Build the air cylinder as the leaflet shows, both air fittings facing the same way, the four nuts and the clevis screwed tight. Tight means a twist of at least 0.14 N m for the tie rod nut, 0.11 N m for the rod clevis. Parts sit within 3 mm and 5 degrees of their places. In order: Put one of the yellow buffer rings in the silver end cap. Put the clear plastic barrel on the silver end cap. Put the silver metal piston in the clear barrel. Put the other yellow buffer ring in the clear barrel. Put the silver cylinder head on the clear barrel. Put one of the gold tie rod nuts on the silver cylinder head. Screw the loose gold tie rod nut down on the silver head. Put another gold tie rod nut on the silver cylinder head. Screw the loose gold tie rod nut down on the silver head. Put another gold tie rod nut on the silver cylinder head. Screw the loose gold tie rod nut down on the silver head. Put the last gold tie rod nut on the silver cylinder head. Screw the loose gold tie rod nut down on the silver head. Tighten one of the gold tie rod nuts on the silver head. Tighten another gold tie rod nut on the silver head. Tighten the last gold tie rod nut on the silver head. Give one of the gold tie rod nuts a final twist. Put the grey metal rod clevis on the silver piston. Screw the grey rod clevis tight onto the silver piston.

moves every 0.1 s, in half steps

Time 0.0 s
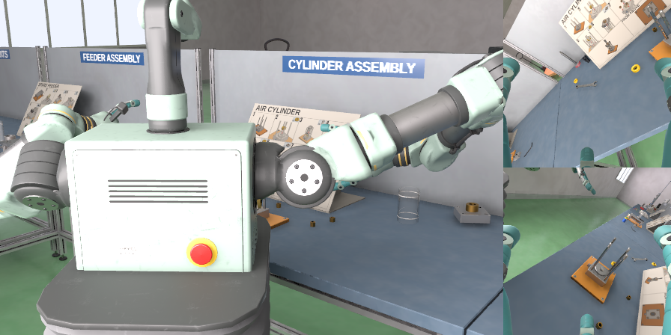C514 R542573553407517532533504594142t500418647i571541647m429541647e604522476 L426563590555525580573531440142t500582647i571459647m429459647e340589521

R498498498 L498498498
B502502497
B506506487
L498498500 B513513475
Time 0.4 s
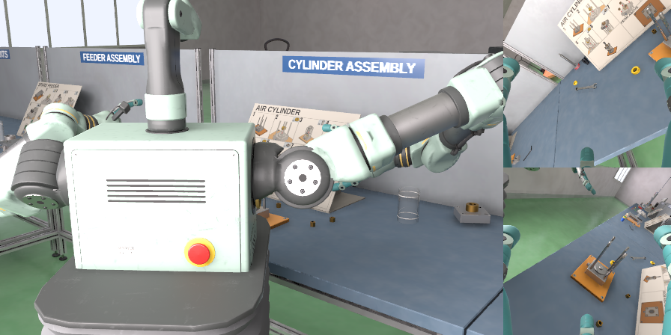C514 R543573552408517535536504593142t500418647i571541647m429541647e603523475 L428563592557525578572531438142t500582647i571459647m429459647e340588524

B520519463
B526524452
B532528441
B536532433
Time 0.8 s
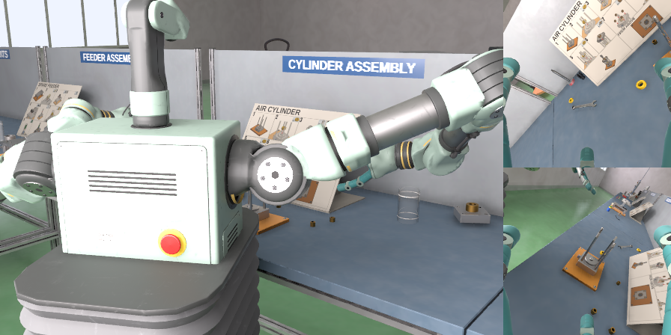C514 R546573553414517548550504587142t500418647i571541647m429541647e595523468 L438563610568525569561531427142t500582647i571459647m429459647e341589552

B539535428
B541537425
R498496498 B542537423
B542536423
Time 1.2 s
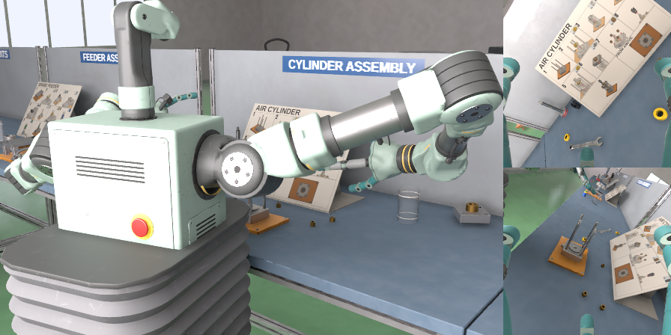C514 R550573552425517564566504575142t500418647i571541647m429541647e580523458 L456563629581525554546531417142t500582647i571459647m429459647e351589596

B540535426
B537533432
B533530439
B528526448
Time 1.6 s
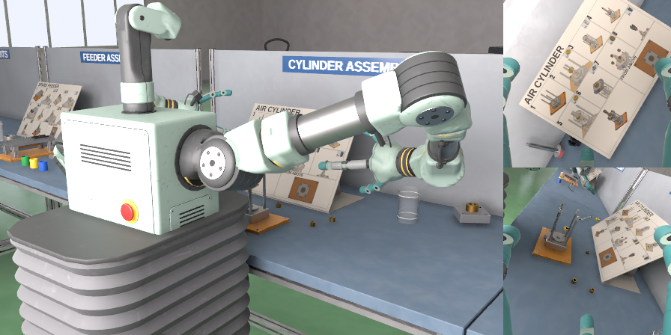C514 R555573550442517579581504559142t500418647i571541647m429541647e565522451 L481564646591525534526531408142t500582647i571459647m429459647e369588634

B522520458
B516515470
B509509483
hold
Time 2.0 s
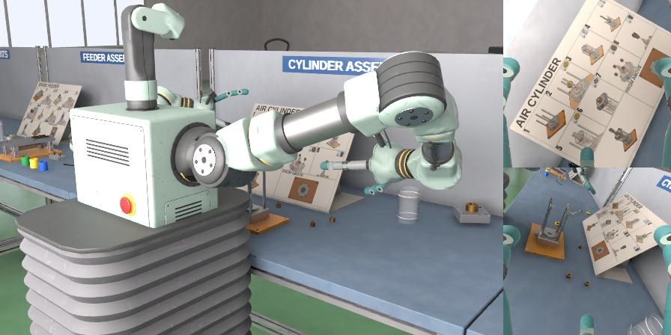C514 R557573549448517584585504552142t500418647i571541647m429541647e557522450 L490564651593525527519531407142t500582647i571459647m429459647e380588650

hold
hold
hold
hold
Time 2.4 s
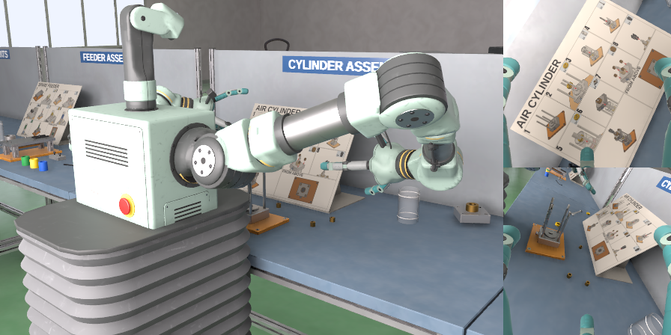C514 R557573548448517584585504552142t500418647i571541647m429541647e557522450 L490563650593525527519531407142t500582647i571459647m429459647e380588650

hold
hold
hold
hold
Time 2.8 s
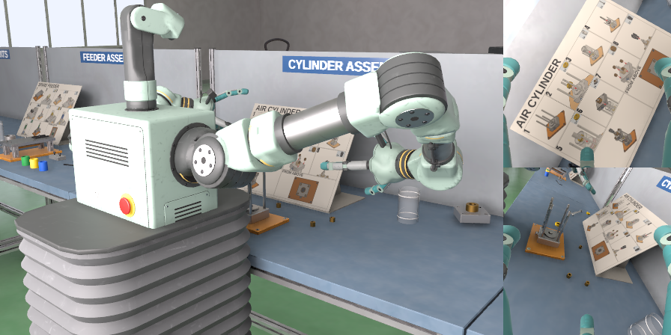C514 R557573548448517584585504552142t500418647i571541647m429541647e557522450 L490563650593525527519531407142t500582647i571459647m429459647e380588650

hold
hold
L498492500536510511500t500493500i494503500m506503500
L498486498572520522500t500488500i489506500m511506500
L498482498597526528500t500489500i490506500m510506500
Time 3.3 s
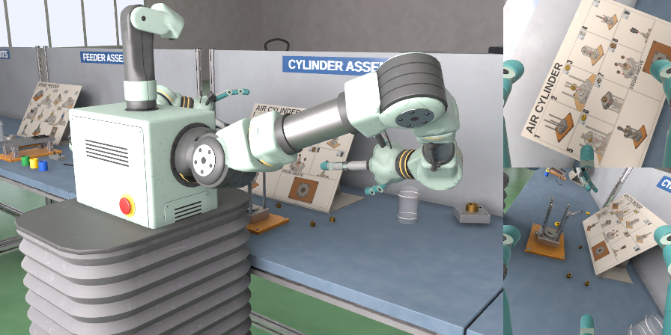C514 R557573549448517584585504552142t500418647i571541647m429541647e557522450 L490562650593525527512549413135t500575647i565462647m435462647e379586651

L498484498603528530500t500491500i491506500m509506500
L498486500605528530500t500494500i491506500m509506500
L496486500605528530500t500495500i490506500m510506500
L496486500605528530500t500495500i490505500m510505500
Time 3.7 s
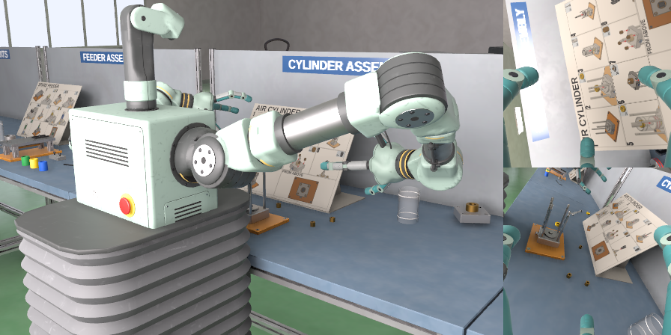C514 R557573549448517584585504552142t500418647i571541647m429541647e557522450 L490560650593525528487591460110t500565647i553470647m447470647e377581652

L496486498605530530500t500493500i490505500m510505500
L498488498605530530500t500492500i490505500m510505500
L498488498605528530500t500492500i490506500m510506500
L498488500605528530500t500492500i490506500m510506500
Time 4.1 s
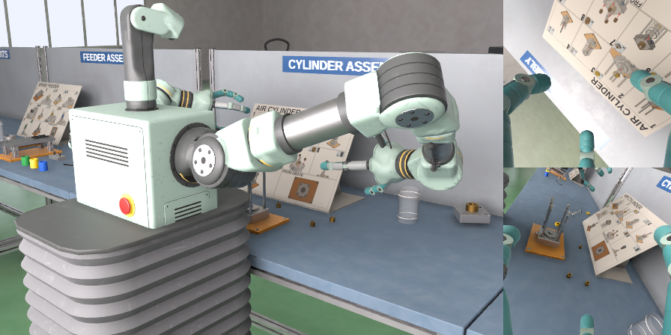C514 R557573549448517584585504552142t500418647i571541647m429541647e557522450 L490558650593525527468591526086t500557647i542476647m458476647e376576652

L498488498605528530500t500492500i490506500m510506500
L498488500605528530500t500491500i489506500m511506500e500484502
L498488500605528530500t500490500i491506500m509506500e500486502
L498490500605528530500t500488500i495503500m505503500
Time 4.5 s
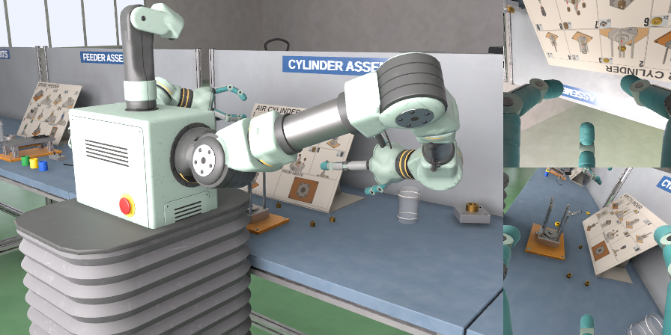C514 R557573549448517584585504552142t500418647i571541647m429541647e557522450 L490557650593525527464549579061t500546647i530483647m470483647e375572653

L498488498605528530500t500488500i497502500m503502500
L498488498605528530500t500494499i498501499m502501499
L498488498605528530500t500490497i485509495m515509495
L498490500605528530500t500496500i499500500m501500500
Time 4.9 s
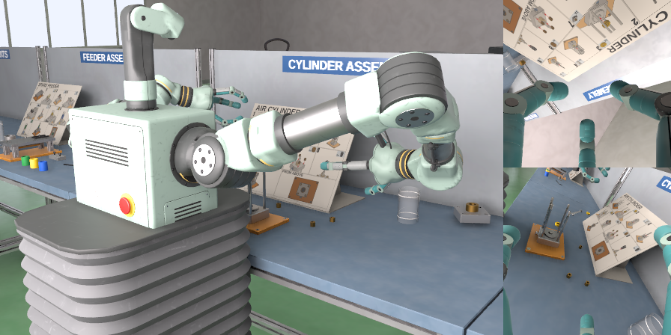C514 R557573549448517584585504552142t500418647i571541647m429541647e557522450 L490555650593525527476484596045t500534646i525486646m475486646e374569653

L496490500605528530500t500490498i489506496m511506496
L496488500605528530500t500500501i507496502m493496502
L498488498605528530500
L498488498605528530500
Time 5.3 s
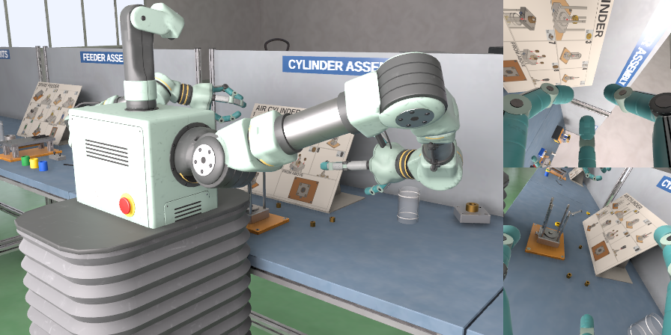C514 R557573549448517584585504552142t500418647i571541647m429541647e557522450 L490554650593525527500426567040t500530646i523487646m477487646e373565653

L498490498605528530500
L498490500605528530500
L498488500605528530500
L498488500605528530500
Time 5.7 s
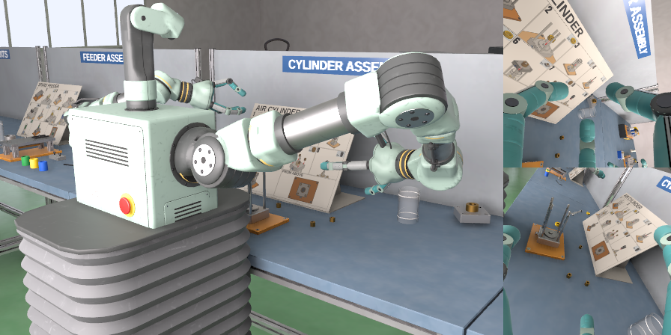C514 R557573549448517584585504552142t500418647i571541647m429541647e557522450 L490552650593525527524403508046t500531646i527485646m473485646e372562653

L496488498605528530500
L496488498605528530500
L498488498601526530500
L498490498577520524500
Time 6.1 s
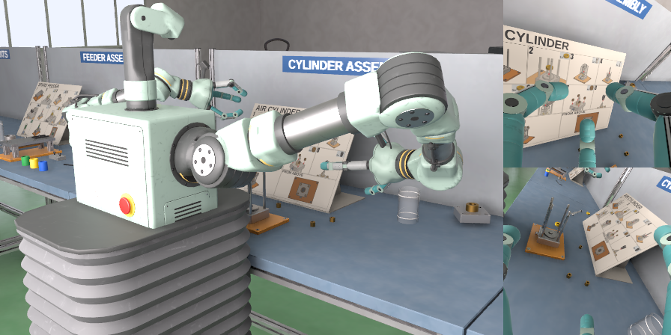C514 R557573549448517584585504552142t500418647i571541647m429541647e557522450 L490550650593525528536425445046t500531646i527485646m473485647e372559653

L498492498550514515500
L498496500528508509500
L498496500520506506500
L498496498520506504500e500492498
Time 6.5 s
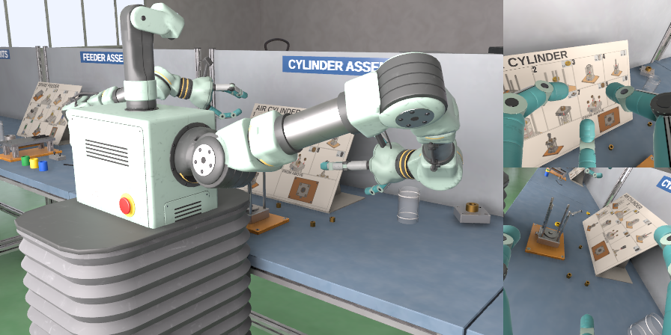C514 R557573549448517584585504552142t500418647i571541647m429541647e557522450 L490550650593525527537444426046t500531646i527485646m473485647e372558653

Re502500502 L498494498520506504500e494476498
L500494496522506504500e486450492
L498494498522506506500e480434488
L498494498520506506500e480424484
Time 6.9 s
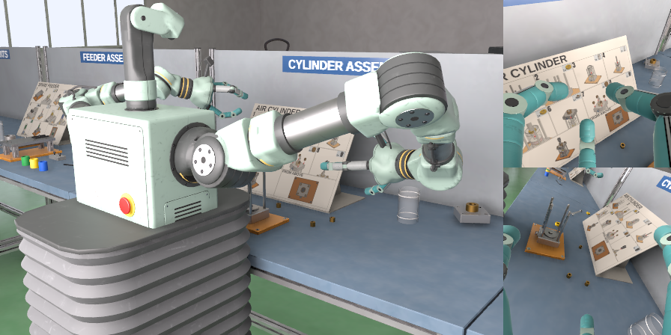C514 R557573549448517584585504552142t500418647i571541647m429541647e557522450 L490549650593525527536454419046t500531646i527485646m473485647e369551651

L496494500520506506500e480426482
L496496500522506506500e486420478
L496496500528506509500e489418476
L498496500530508509500e495420474
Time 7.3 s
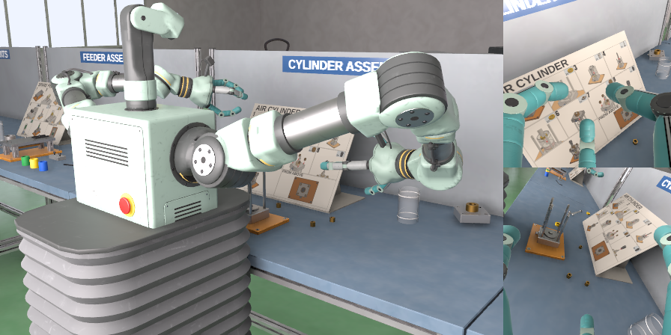C514 R557573549448517584585504552142t500418647i571541647m429541647e557522450 L490549650593525527534469411046t500531646i527485647m473485647e366537648

L496496500532508509500e497426474
L496494502532508509500e501434476
L496494500532508511500e507438476
L498494500538510513500
